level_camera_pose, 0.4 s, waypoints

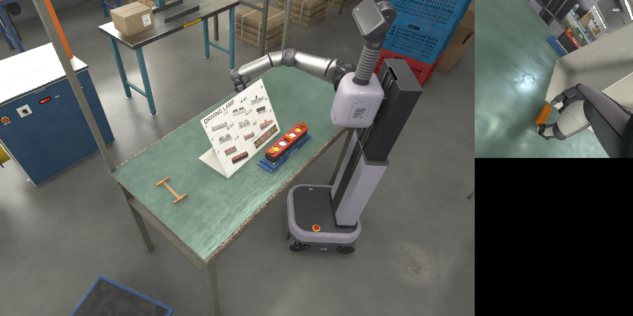R 68 1086 1365, 0 100 0, 54 0 -84, 28, tips 13 11 104, 13 67 105, 5 36 62, -8 34 55. Base. Camera 1915, 1 74 68, 100 -1 0
R517772591500600500554500416028t500500500i500500500m500500500r500500500 B500500500

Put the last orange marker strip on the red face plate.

R517775591500600500554500416033t500497500i500504500m500499500r500500501
